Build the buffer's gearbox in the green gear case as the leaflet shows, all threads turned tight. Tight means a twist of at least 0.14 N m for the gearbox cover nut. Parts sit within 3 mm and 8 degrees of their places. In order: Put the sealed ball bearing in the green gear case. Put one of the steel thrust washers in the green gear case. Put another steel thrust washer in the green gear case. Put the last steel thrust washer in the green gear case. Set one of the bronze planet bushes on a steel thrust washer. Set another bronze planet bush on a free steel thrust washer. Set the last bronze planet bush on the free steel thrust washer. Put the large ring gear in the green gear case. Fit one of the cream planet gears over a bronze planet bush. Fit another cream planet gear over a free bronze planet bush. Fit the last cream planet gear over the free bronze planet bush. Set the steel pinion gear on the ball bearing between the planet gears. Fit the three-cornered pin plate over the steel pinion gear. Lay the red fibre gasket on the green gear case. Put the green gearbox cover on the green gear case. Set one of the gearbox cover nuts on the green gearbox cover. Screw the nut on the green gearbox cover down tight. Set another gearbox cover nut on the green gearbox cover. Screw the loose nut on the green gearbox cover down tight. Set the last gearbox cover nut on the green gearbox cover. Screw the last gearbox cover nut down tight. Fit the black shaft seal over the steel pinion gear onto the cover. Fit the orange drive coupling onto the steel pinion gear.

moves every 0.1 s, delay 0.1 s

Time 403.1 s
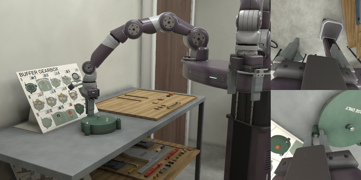C512 R444609625500600500545500411022e497506629 L584556495500600500458500591094e601441530

R501499500
hold
hold
hold
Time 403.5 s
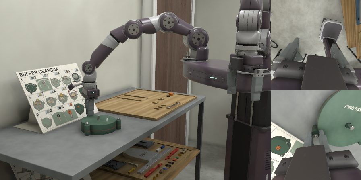C512 R444609625500600500543500409021e497506629 L584556495500600500458500591094e601441530

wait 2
R501499500500478500500
R501499500499455500500
R501499500499447500500
R501499501500446501500
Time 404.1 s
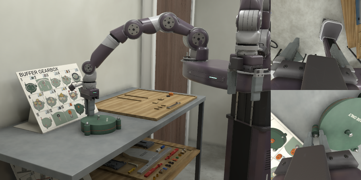C512 R444609625500600500570500428021e497506629 L584556495500600500458500591094e601441530

R501499500500446501500
R501499500500446500500
R501499500500446500500
R501499500500447500500
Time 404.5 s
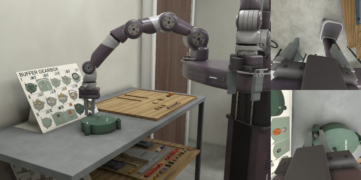C512 R444609625499600500599501514021e497506629 L584556495500600500458500591094e601441530

R501499500500446500500
R501499501500446500500
R501499501500447500500
R501499500500446500500
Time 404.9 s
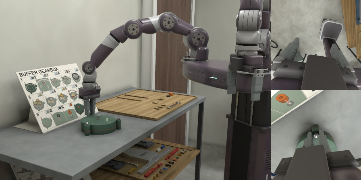C512 R444609625500600500557501582021e496506630 L584556495500600500458500591094e601441530

R501499500500446500500
R501499500500446500500
R501499500500446500500
R501499500500447501500
